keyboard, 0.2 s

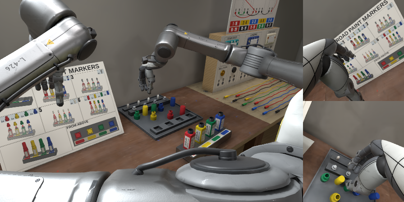R -9 385 899, 1 100 -1, -51 1 86, 23, tips 15 31 134, 26 70 135, 7 71 135, -11 44 71. L -251 256 557, 0 100 0, 61 0 -79, 104, tips 9 10 133, 25 -112 135, 7 -113 135, -11 -113 131. Base. Camera 530, 1 44 90, 100 -3 0

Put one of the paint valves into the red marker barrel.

R> a33 f18 w14 e1
